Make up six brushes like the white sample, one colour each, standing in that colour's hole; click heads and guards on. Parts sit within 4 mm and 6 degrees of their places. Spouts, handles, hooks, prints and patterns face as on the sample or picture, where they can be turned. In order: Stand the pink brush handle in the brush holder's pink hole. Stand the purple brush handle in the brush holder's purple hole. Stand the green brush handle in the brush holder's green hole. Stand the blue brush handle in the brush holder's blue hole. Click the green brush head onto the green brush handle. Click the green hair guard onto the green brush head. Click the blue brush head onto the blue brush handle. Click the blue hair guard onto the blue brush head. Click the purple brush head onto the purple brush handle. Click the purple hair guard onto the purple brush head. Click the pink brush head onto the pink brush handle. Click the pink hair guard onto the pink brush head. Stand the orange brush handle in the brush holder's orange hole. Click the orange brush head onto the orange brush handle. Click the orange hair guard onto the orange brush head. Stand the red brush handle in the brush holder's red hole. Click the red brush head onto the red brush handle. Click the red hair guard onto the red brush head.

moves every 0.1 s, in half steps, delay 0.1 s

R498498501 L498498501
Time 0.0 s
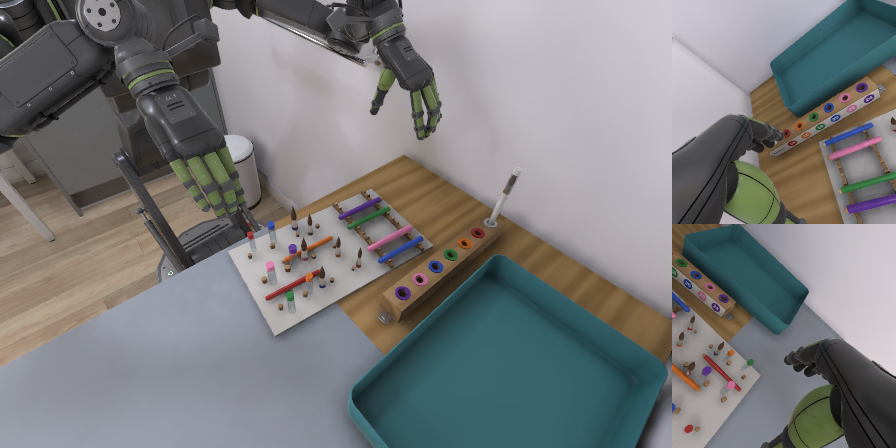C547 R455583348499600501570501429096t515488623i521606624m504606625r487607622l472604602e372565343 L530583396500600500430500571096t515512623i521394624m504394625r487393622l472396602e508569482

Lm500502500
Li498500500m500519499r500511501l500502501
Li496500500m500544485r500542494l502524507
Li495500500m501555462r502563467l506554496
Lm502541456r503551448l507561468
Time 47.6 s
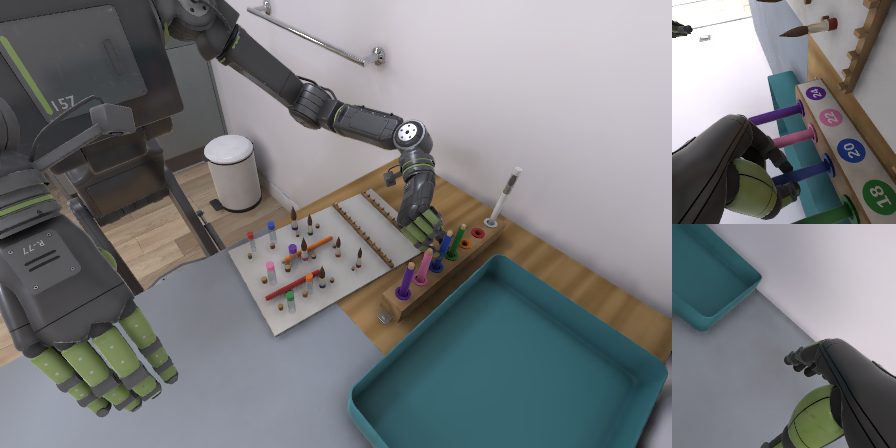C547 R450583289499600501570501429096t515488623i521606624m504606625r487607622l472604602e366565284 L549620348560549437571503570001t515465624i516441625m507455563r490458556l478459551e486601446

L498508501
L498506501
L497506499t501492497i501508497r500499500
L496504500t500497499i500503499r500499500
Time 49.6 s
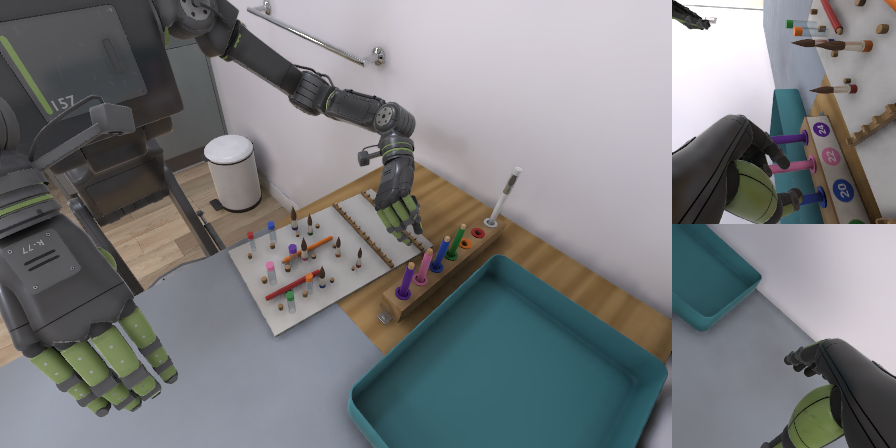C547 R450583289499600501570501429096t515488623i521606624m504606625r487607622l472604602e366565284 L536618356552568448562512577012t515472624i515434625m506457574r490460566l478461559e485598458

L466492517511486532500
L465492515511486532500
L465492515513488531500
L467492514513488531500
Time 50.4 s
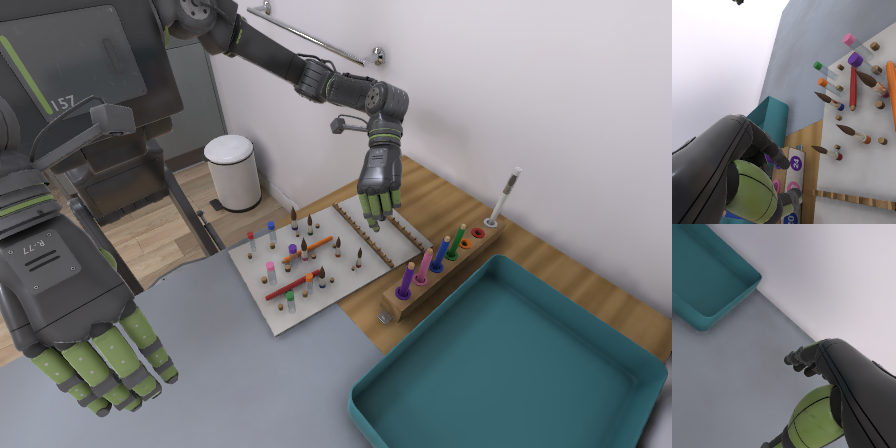C547 R450583289499600501570501429096t515488623i521606624m504606625r487607622l472604602e366565284 L521617364520593471537521590012t515472624i515434625m507457574r490460566l478461559e488593462

L467496514513488531500
L468496516511488532500
L468498516511488532500
L467498514513488531500
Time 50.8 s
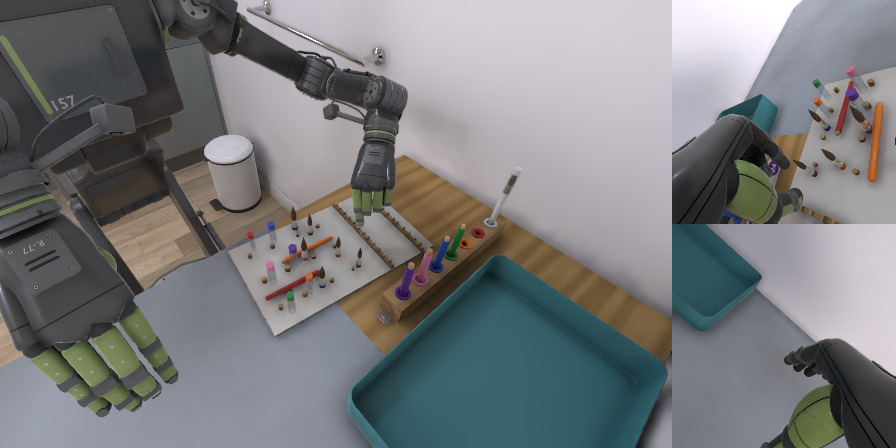C547 R450583289499600501570501429096t515488623i521606624m504606625r487607622l472604602e366565284 L514617367499598481523519595012t515472624i515434625m507457574r490460566l478461559e488591463

L467498514513488531500
L468498516513486531500
L470498515511486532500
L469498513511488532500
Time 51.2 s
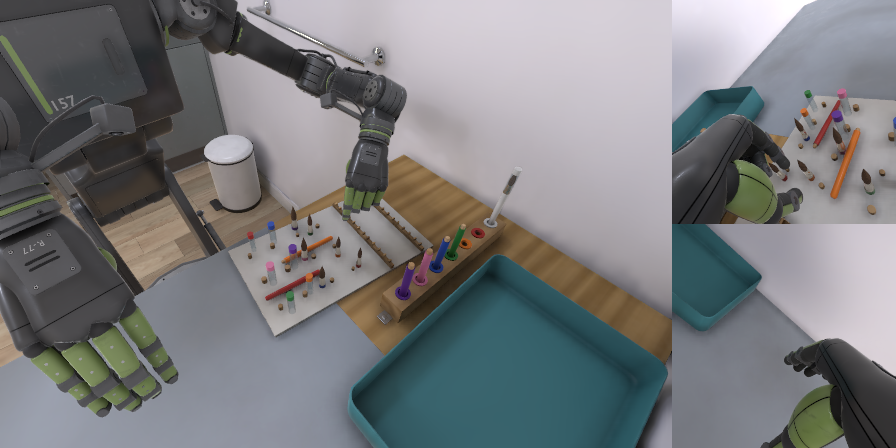C547 R450583289499600501570501429096t515488623i521606624m504606625r487607622l472604602e366565284 L506617371476597489509513599012t515472624i515434625m507457574r490460566l478461559e488590464

L469500513513488531500
L470502515512488530500
L470502515510488529500
L471504514510490524500
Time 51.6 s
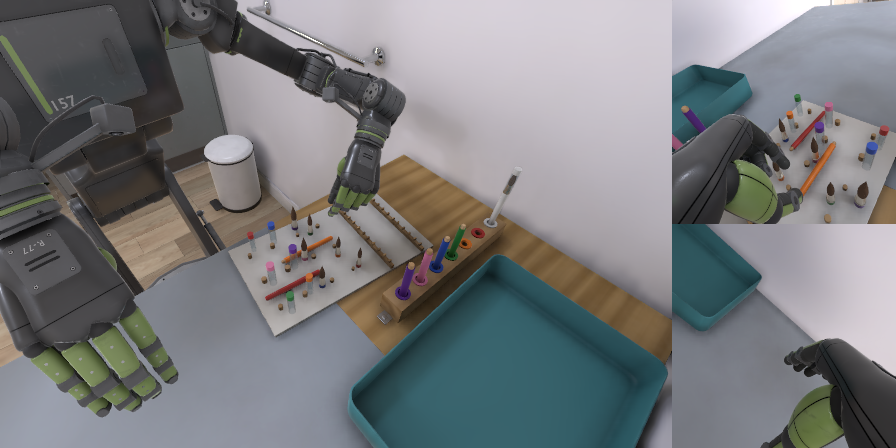C547 R450583289499600501570501429096t515488623i521606624m504606625r487607622l472604602e366565284 L499617374455589494497505600012t515472624i515434625m507457574r490460566l478461559e488590466

L475506512507492519500
L481512507504496513500
L492514502503498505500
L498508501
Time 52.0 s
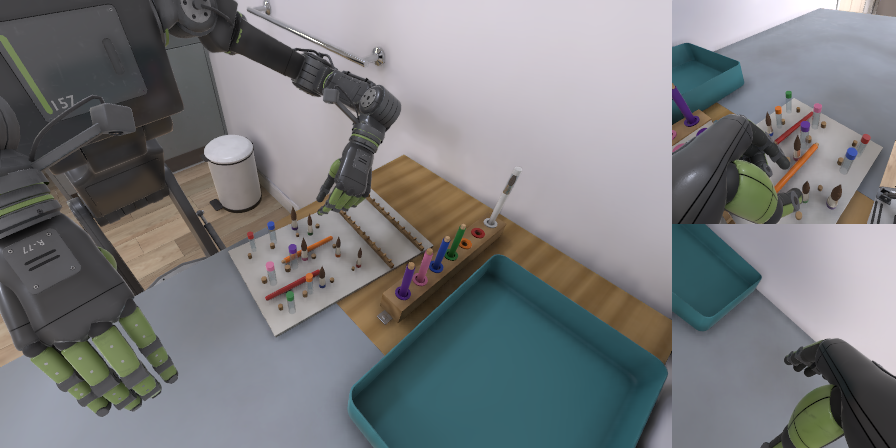C547 R450583289499600501570501429096t515488623i521606624m504606625r487607622l472604602e366565284 L494619377444583496492500600012t515472624i515434625m507457574r490460566l478461559e486591468

L498502501
hold
hold
L491504500
L484514499
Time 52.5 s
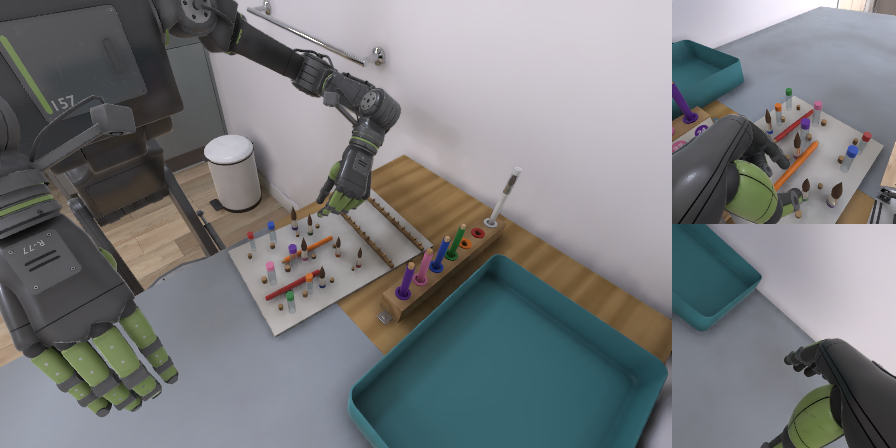C547 R450583289499600501570501429096t515488623i521606624m504606625r487607622l472604602e366565284 L494620377444583496492499600012t515472624i515434625m507457574r490460566l478461559e486591468

L476528496
L471538496
L479544499
L488544499
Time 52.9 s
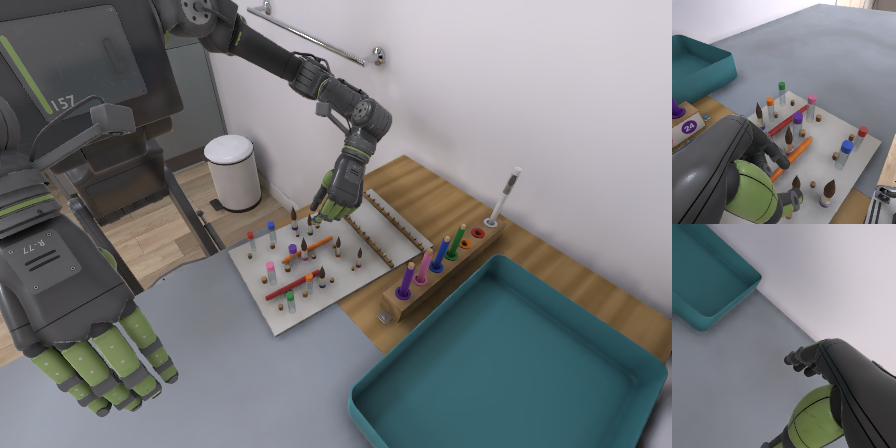C547 R450583289499600501570501429096t515488623i521606624m504606625r487607622l472604602e366565284 L490626376444583496492499600012t515472624i515434625m507457574r490460566l478461559e483594469

L493538499498500501500
L496530500i500501500
L498520501t501495499i501505499m500500499
L498510501t500499500i500501500m499500500
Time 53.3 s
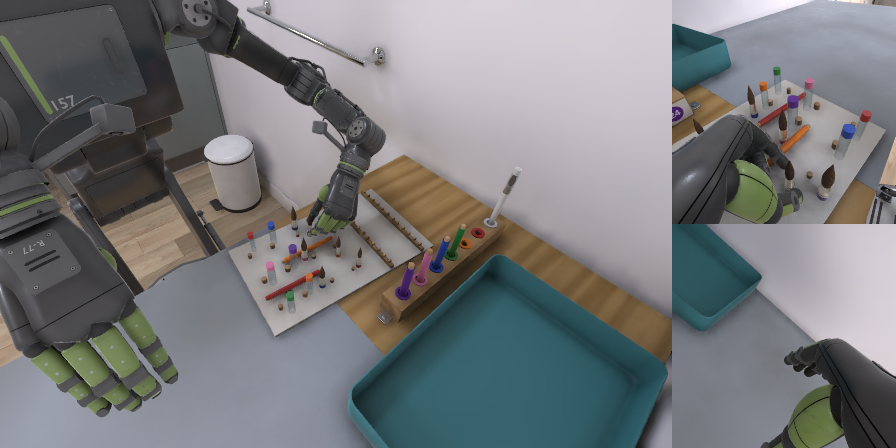C547 R450583289499600501570501429096t515488623i521606624m504606625r487607622l472604602e366565284 L488635376443582496492500600012t515472624i515434625m507457574r490460566l478461559e480597469

Lt500496499i500504499m500500499
Lt500502500i500499500m500500501
L498498501t500497499i500503499m500500499
Lt500494499i501506499m500500497r500500497l501499498
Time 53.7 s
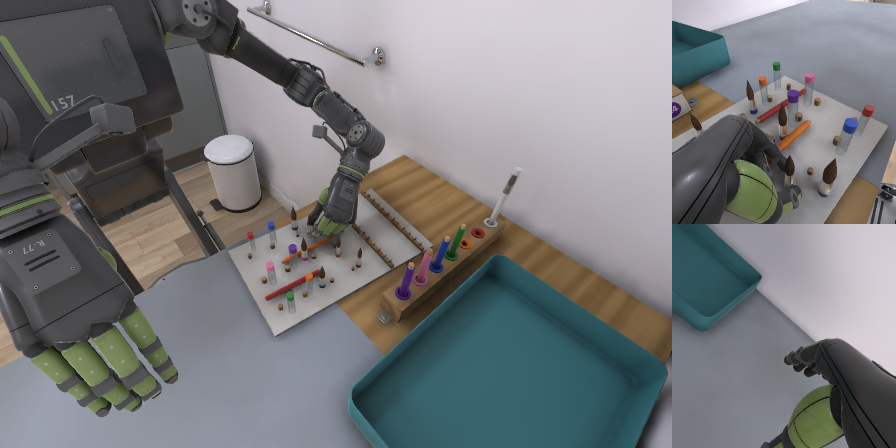C547 R450583289499600501570501429096t515488623i521606624m504606625r487607622l472604602e366565284 L488637376444582496492500600008t515470624i515437625m506457574r490460566l478461559e480598468

Lt500498501i500502501m500500501r500500501l501500500
L498496501500498500500t500499501i500501501m500500502r500500501l500500501
Lt500499501i500502501
L498498501t500496500i501504500
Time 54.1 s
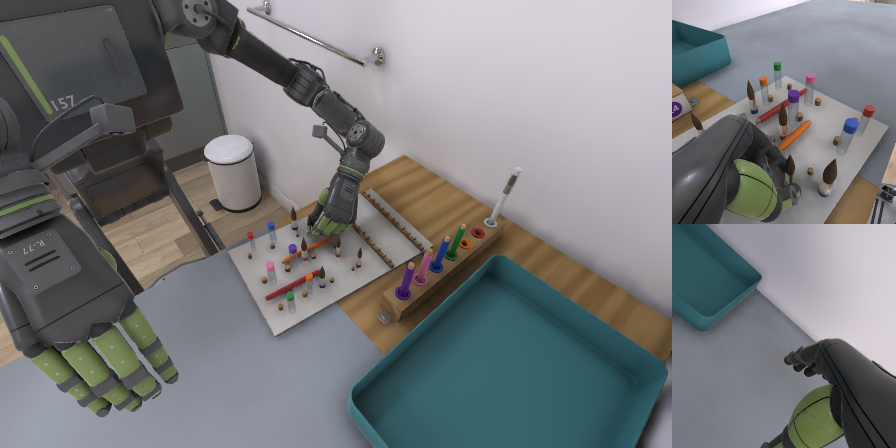C547 R450583289499600501570501429096t515488623i521606624m504606625r487607622l472604602e366565284 L488637376443582495491500600003t515467624i516440625m506457574r490460566l479461560e480598469

L498500501502500499500t500496500i501505500
Lt500499500i500502500
L497500499500500500500t500495498i500506498m500500499r500500499l501500499
Lt500491497i501510496m500500497r500500497l501500497
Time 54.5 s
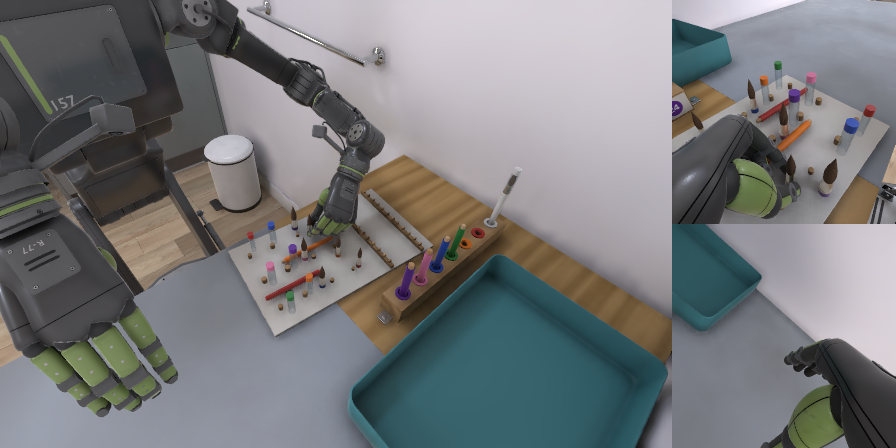C547 R450583289499600501570501429096t515488623i521606624m504606625r487607622l472604602e366565284 L489637376444583496491499600001t515465625i516442626m506457575r490460566l478461560e480597469

L498498501t501489496i502511495
L498488501i502509496m500500497r500500497l501500497
L500474500t501488497i502510497m500500497r500500497l501500497
L507454496500498500500m500500497
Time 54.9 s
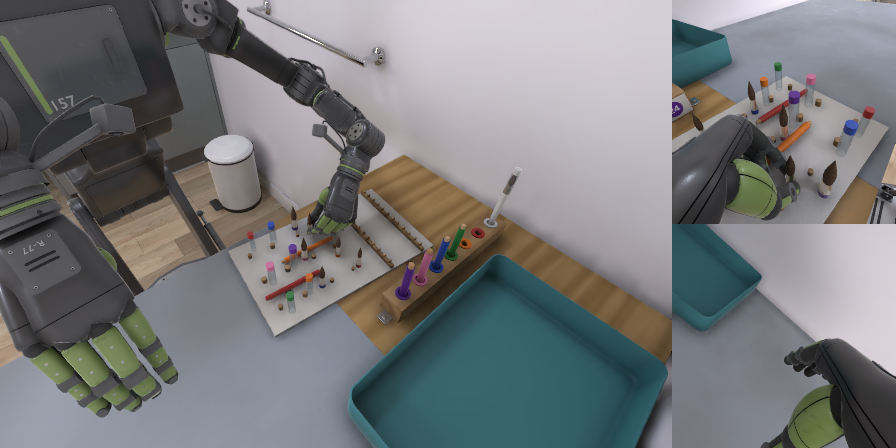C547 R450583289499600501570501429096t515488623i521606624m504606625r487607622l472604602e366565284 L489636376444582496491499600000t516464624i517443625m506457571r490460563l479461556e480597469

L520440495500494500500m500500497r500500497l500500498
L547438488500486500500t501490497i501511496m500500497l500500498
L573444480500476500500m500500497r500499497l500500498
L584452476500472500500
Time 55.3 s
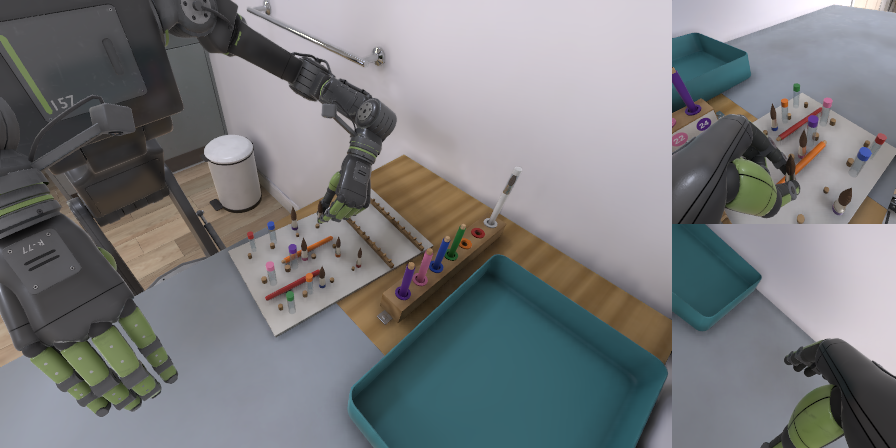C547 R450583289499600501570501429096t515488623i521606624m504606625r487607622l472604602e366565284 L497624374444582491483499599000t515464624i516443626m507456567r490460559l479461554e484594468

L589458476500472500500t501490496m500500497r500499498l500499498
L592460474500472500500
L592462474499472498500
L593464476499472498500m500499498r499499499l500499499
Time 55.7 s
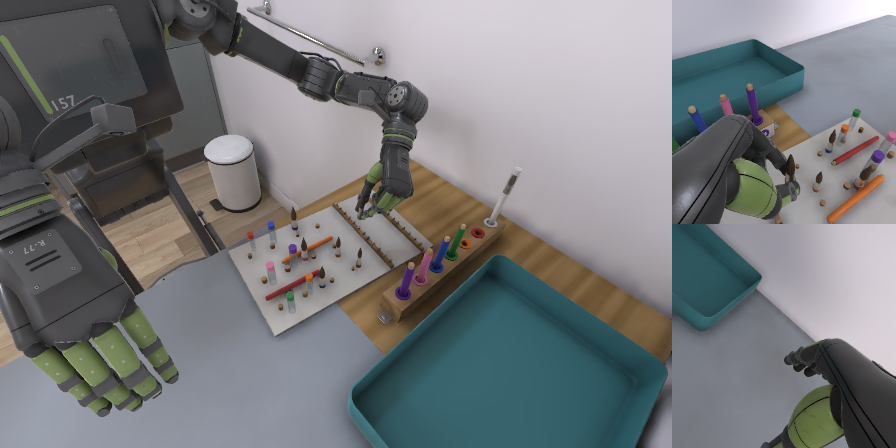C547 R450583289499600501570501429096t515488623i521606624m504606625r487607622l472604602e366565284 L517615367447582480463499593000t515464624i516443625m507456564r490459557l479460552e490591460

L593464476500472500500
L592466474502474499500
L592466474501474497500r500499499l500499500
L590466474499472498500
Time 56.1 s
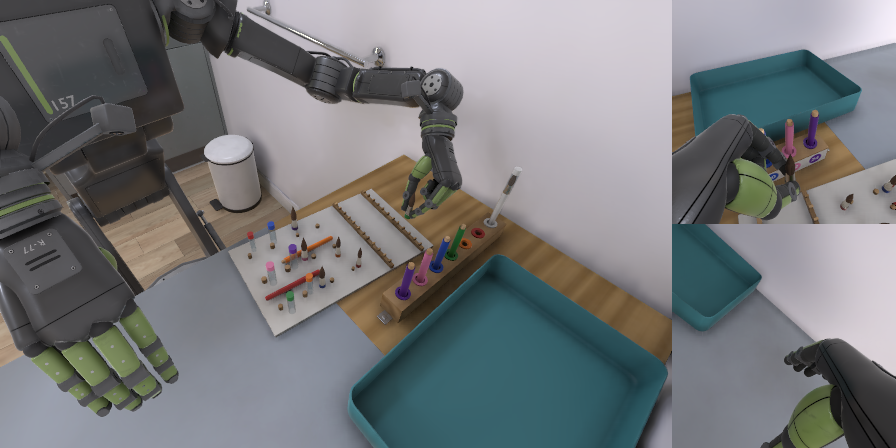C547 R450583289499600501570501429096t515488623i521606624m504606625r487607622l472604602e366565284 L536609362451582471447498585000t515464624i516444625m507455563r490458556l478459551e496586449

L584470476499474498500
L573478480501480497500
L556486483501484497500
L530500489
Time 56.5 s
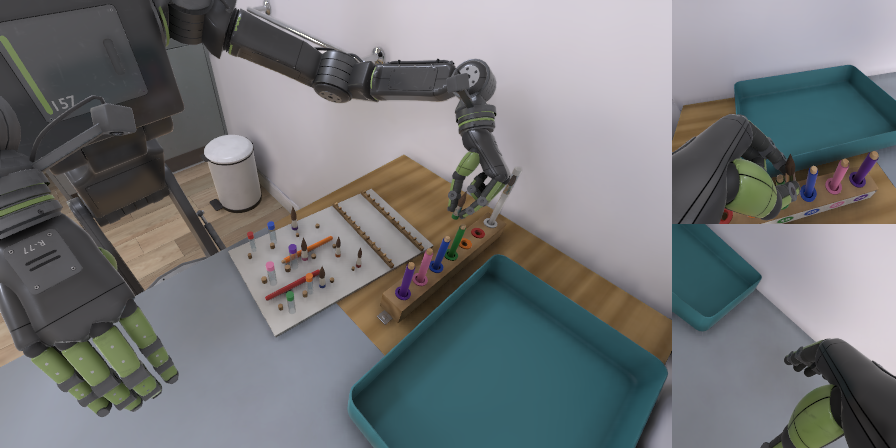C547 R450583289499600501570501429096t515488623i521606624m504606625r487607622l472604602e366565284 L556603357457582462432498574000t515464624i516444625m507455563r490457556l478458551e501579437

L510512497
L500510500
hold
hold
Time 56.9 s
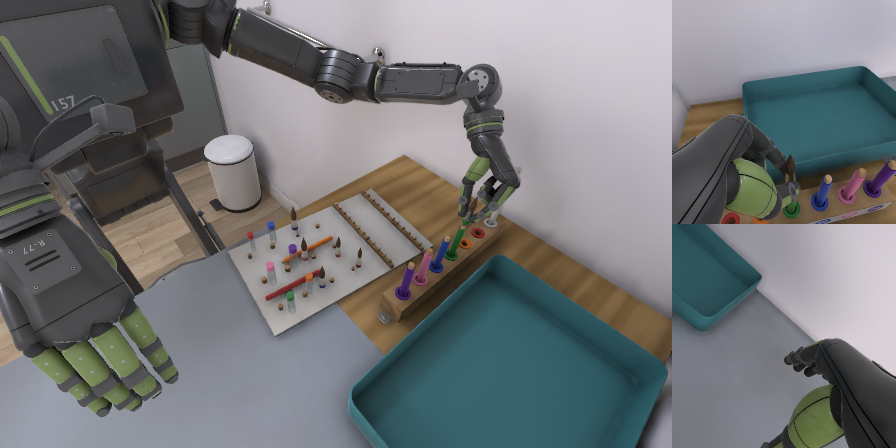C547 R450583289499600501570501429096t515488623i521606624m504606625r487607622l472604602e366565284 L560604355459583461430499571000t515464624i516444625m507455563r490457556l478458551e501577433

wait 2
L494498501496498497500
L494500501496498496500
L494504501496500496500
L496506500
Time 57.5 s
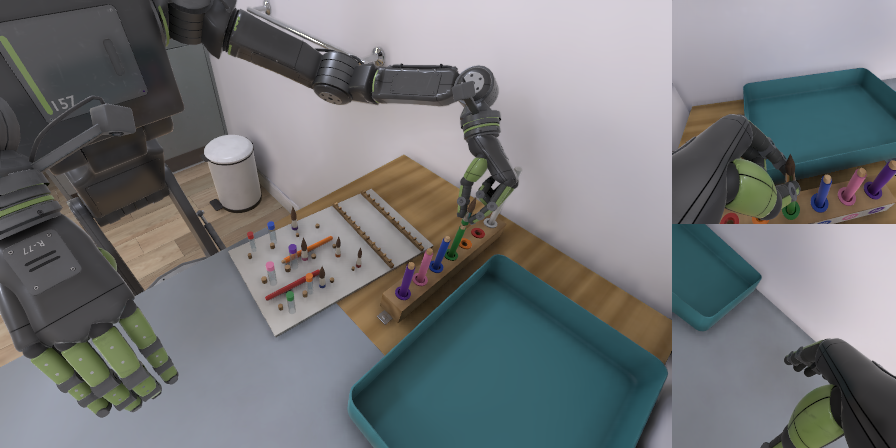C547 R450583289499600501570501429096t515488623i521606624m504606625r487607622l472604602e366565284 L560605355461583459429501570000t515464624i516444625m507455563r490457556l478458551e501579434

L497508499
L497506499
L496504500
hold
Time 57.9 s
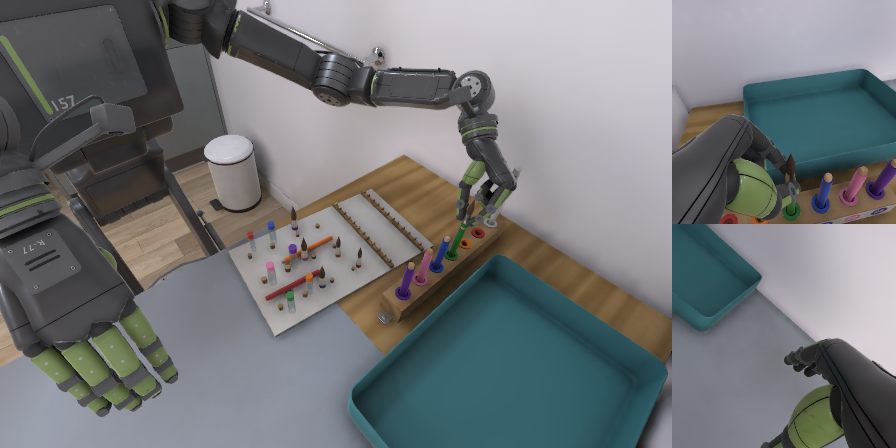C547 R450583289499600501570501429096t515488623i521606624m504606625r487607622l472604602e366565284 L560606355462582458429503571000t516464624i516444625m507455563r490457556l478458551e500580435

hold
Lt501486495i502513495m500500501
L496506500t503475490i505524489r500500501l501501501
L496510500t504466483i507532482
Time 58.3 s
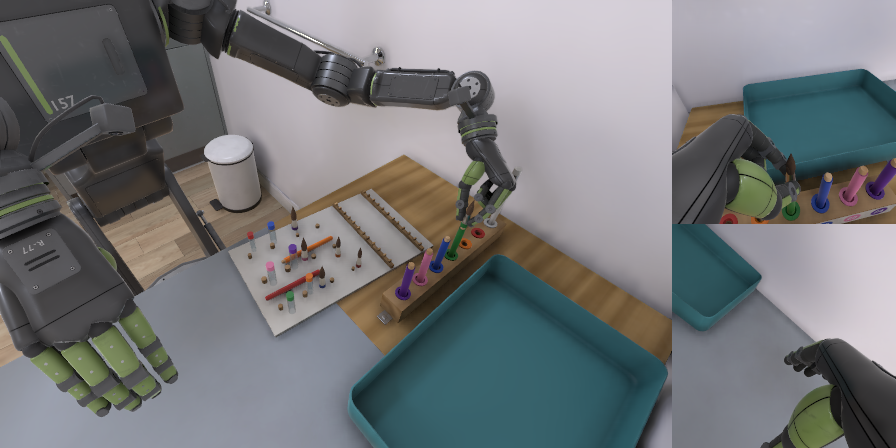C547 R450583289499600501570501429096t515488623i521606624m504606625r487607622l472604602e366565284 L560606355462582458429503570000t516464624i516444625m507455563r490457556l478458551e500580435

L496516502
L496522502i507532481r500499499l500499500
L496528502m500500499l500499499
L496532500
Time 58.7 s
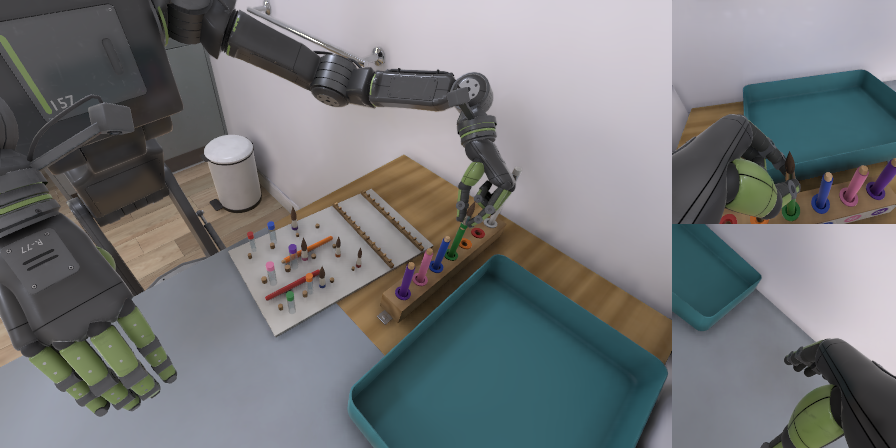C547 R450583289499600501570501429096t515488623i521606624m504606625r487607622l472604602e366565284 L560607355462582457429504570000t517462624i516444625m507455564r490457557l478459552e500580435

L496536500
hold
L495530503
hold
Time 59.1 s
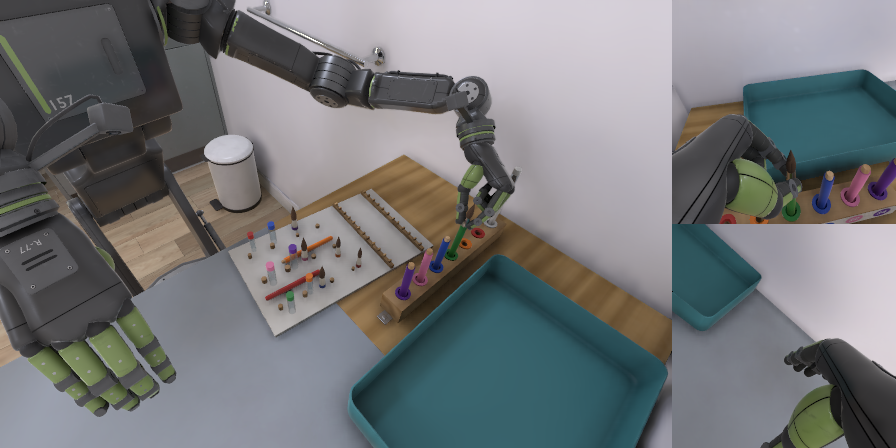C547 R449583289499600501570501429096t515488623i521606624m504606625r487607622l472604602e366565284 L560608355463582456429505570000t518463624i516445625m507455563r490457556l478458551e500581434

hold
L495522503t500482493i503517492
L495514503t500499500i500501500
L496506500t500502500i500498500
L496498500t500504500i499496500
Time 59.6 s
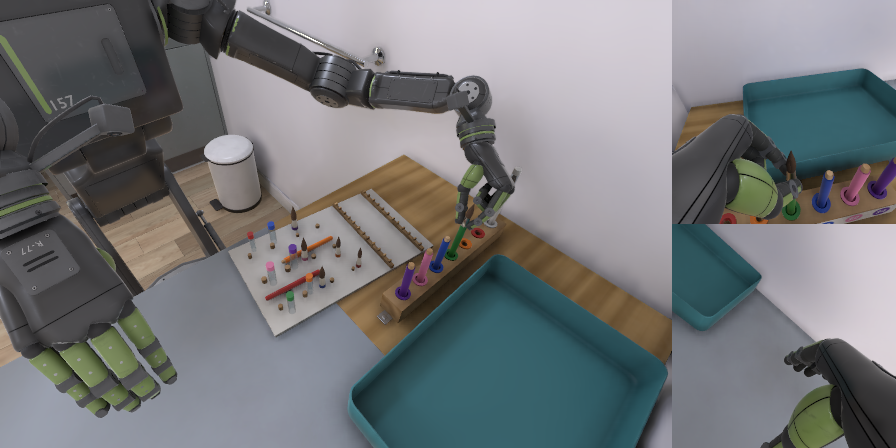C547 R450583289499600501570501429096t515488623i521606624m504606625r487607622l472604602e366565284 L560608355462582457429504570000t519464624i516443625m507455563r490457556l478458551e500581434

L495496503t498508500i499492500m500500502r500501502l500501501
L495494503t497509500i499490500m500503504r500500504l501503503
L495484503t497506500i499494500m500501507r500501504l500501504
L497472504t498502500m500500504r500503504l500501503
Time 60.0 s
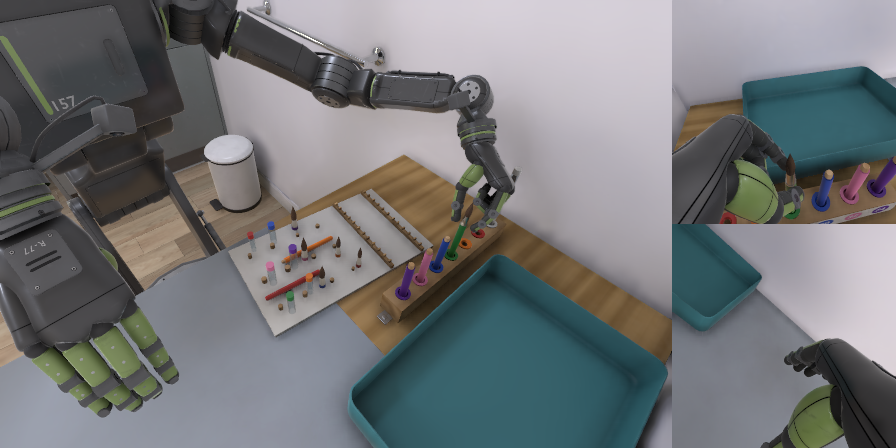C547 R450583289499600501570501429096t515488623i521606624m504606625r487607622l472604602e366565284 L560608355462582458429503571012t517473624i515434625m507457566r490457559l478460553e500581435

L501454506m500500503r500503504l500501505
L500436504500502500500m500500502r500501504
L489422501502506499500r500499503l501500504
L471422496504510498500m499500502r500500502l501500502
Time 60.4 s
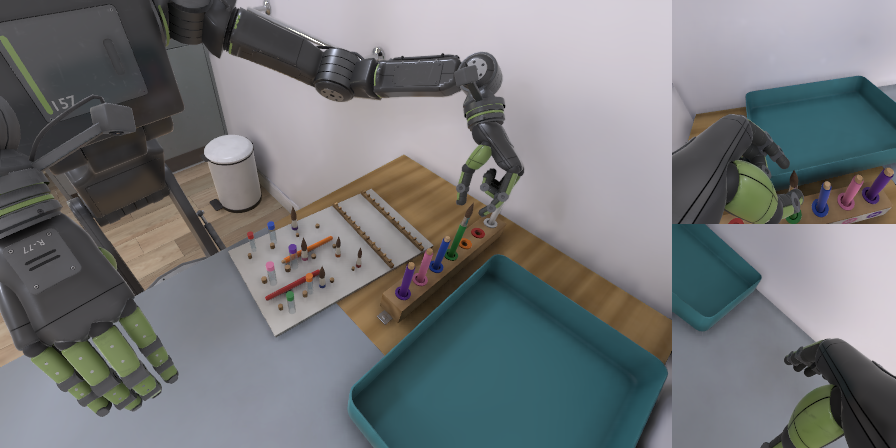C547 R450583289499600501570501429096t515488623i521606624m504606625r487607622l472604602e366565284 L560597356461583459430503571013t515474624i515433625m507457570r490460564l478461558e502577435

L444450485504514498500m499500502r500500502
L418484474505516497500m500500502e493514517
L408512467503514496500m500500502
L410528466501512497500m500500502
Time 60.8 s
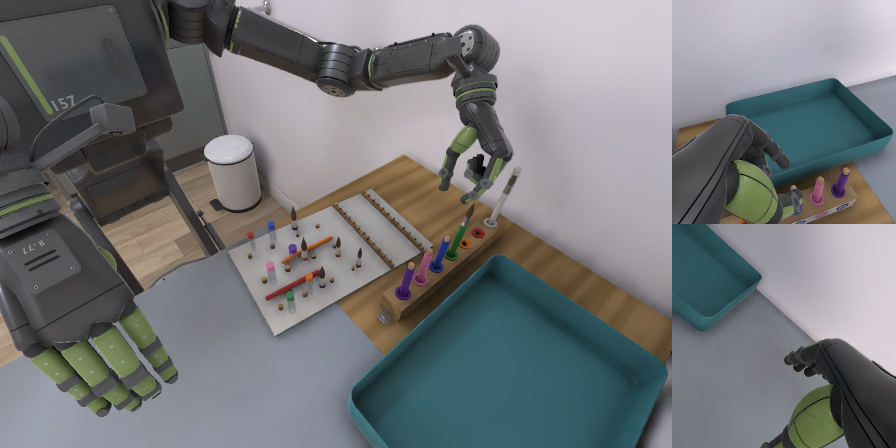C547 R450583289499600501570501429096t515488623i521606624m504606625r487607622l472604602e366565284 L547589352460585466438502578013t515474624i515433625m506457572r490460566l479461560e502576437

L411536468504512498500m500499502
L412538467504510498500
L414540467502510499500
L415540468502510499500
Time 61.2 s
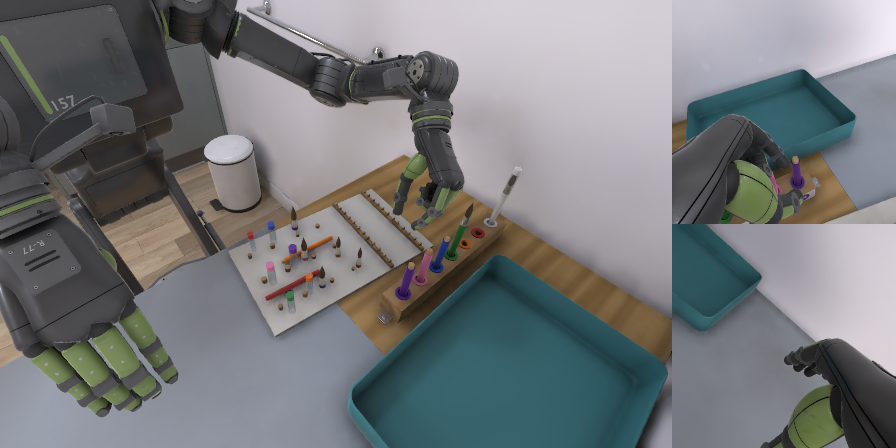C547 R450583289499600501570501429096t515488623i521606624m504606625r487607622l472604602e366565284 L528598345459586471444501583014t515474624i515433625m507457574r490460566l479461560e498583440

L415540468502510499500
L413542469504510498500
L412540467504510498500
L415540468502510499500
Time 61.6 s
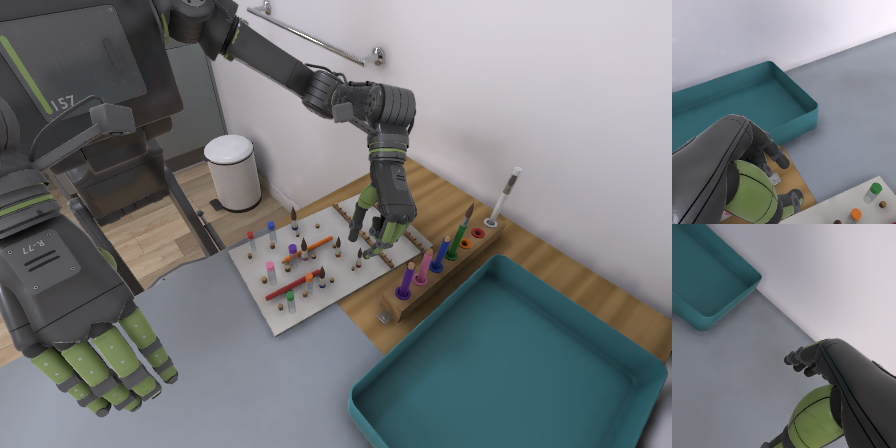C547 R450583289499600501570501429096t515488623i521606624m504606625r487607622l472604602e366565284 L509607338458587476451500587014t515474624i515433625m507457574r490460566l479461560e494590439

L418540469502510499500
L424540473502508499500
L435536476501506497500
L450532485502504499500
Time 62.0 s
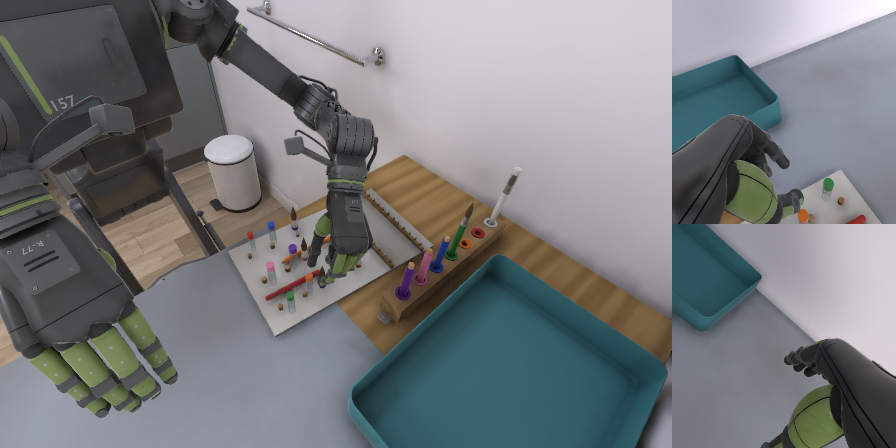C547 R450583289499600501570501429096t515488623i521606624m504606625r487607622l472604602e366565284 L492616332457588480457499590014t515474624i515433625m507457574r490460566l479461560e490597436

L473524491500502500500
L490520498
L499510503
hold
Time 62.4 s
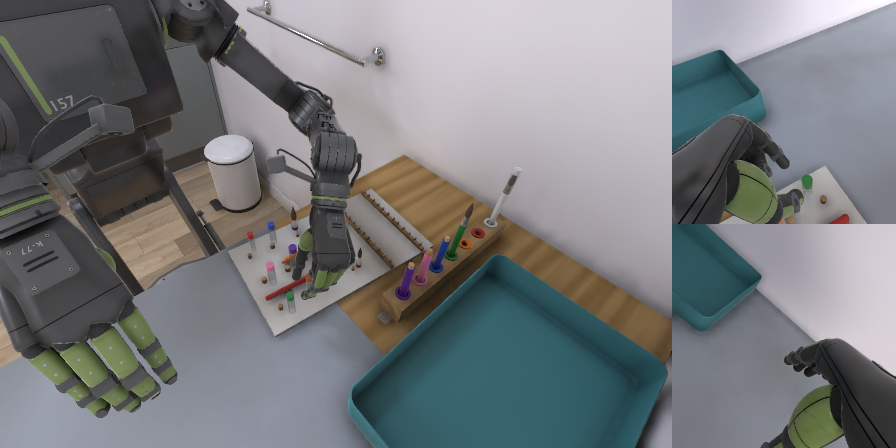C547 R450583289499600501570501429096t515488623i521606624m504606625r487607622l472604602e366565284 L487622330457588481458499591014t515474624i515433625m507457574r490460566l479461560e487600434

hold
hold
L492504497
L484512495
L477524494
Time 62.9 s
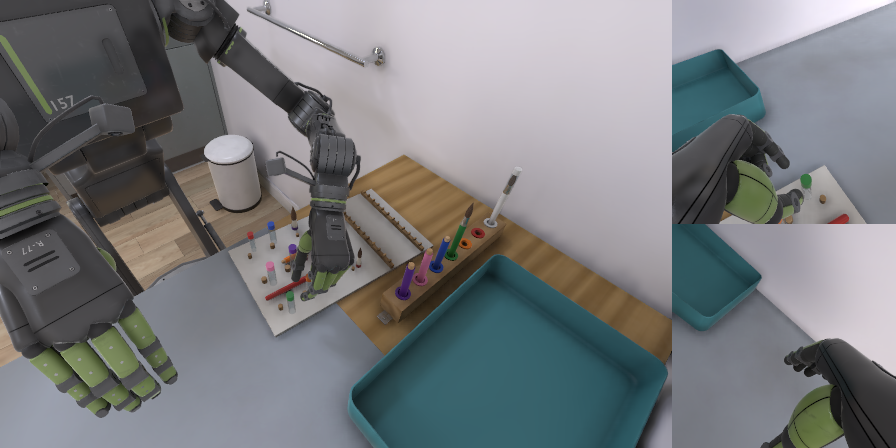C547 R450583289499600501570501429096t515488623i521606624m504606625r487607622l472604602e366565284 L486623329457588481458499591014t515474624i515433625m507457574r490460566l479461560e487600434

L476534492
L485534496
L493528499t500496500i500504500
L498520501
